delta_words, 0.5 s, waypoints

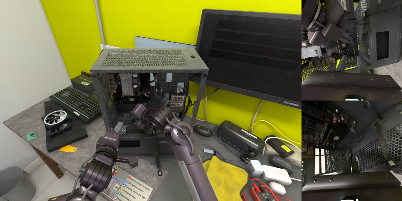R -62 458 468, -45 62 65, 69 70 -19, 3. L -122 447 389, 11 22 97, -22 96 -19, 32. Base. Head 0 38. Camera 680, 0 61 79, 100 0 0

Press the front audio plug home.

R right 3 down 7 near 2 tipnear 2 cw 6 tipleft 15 close 3 L left 1 up 18 away 3 tipnear 1 cw 3 tipleft 16
